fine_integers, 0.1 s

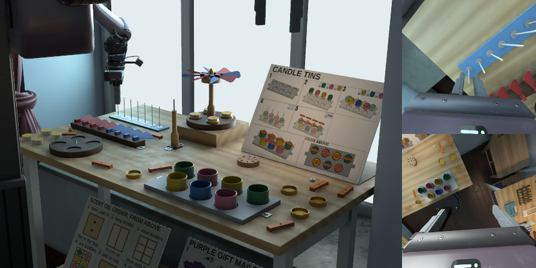R 393 -471 495, 0 0 -100, 0 -100 0, 110. L 457 629 69, 0 0 -100, -42 -91 0, 20. Base. Camera -346 -1497 665, 46 83 -31, 88 -48 0
39279,-47075,49547,-31408,4,27,11000,45686,62871,6885,30644,-6815,-50,2025,0,0,0

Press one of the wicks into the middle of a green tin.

39284,-47071,49537,-31406,3,33,11000,45662,62852,6953,30635,-6814,-63,25,-10,15,2
